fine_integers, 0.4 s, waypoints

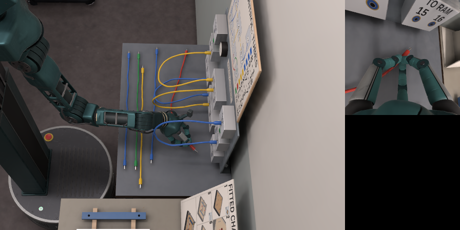R 597 -101 865, 61 -32 -73, -42 -90 5, 0, tips 0 -9 153, 3 1 151, -8 4 154. Base. Camera 426 -769 2428, 7 45 -89, 100 -3 6
59679,-10095,86514,26845,-5729,10494,0,0,-901,15302,256,148,15055,-768,443,15385,0,0,0

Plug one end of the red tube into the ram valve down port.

60701,-5718,87269,29464,-4238,14312,3744,0,2110,13248,-2668,-1566,12233,2740,-1561,12028,19,0,-2
